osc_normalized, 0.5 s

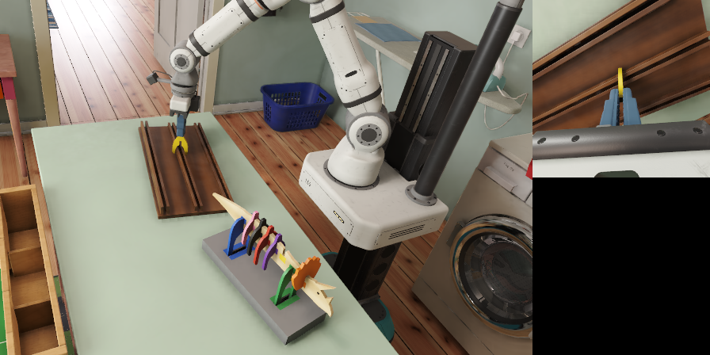R 475 -287 91, 0 0 -100, -51 -86 0, 5. Camera 876 767 770, -46 -67 -58, -87 46 16

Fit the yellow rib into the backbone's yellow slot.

[-0.006, 0.157, 0.339, 0.001, 0.001, 0.028, 1.00]
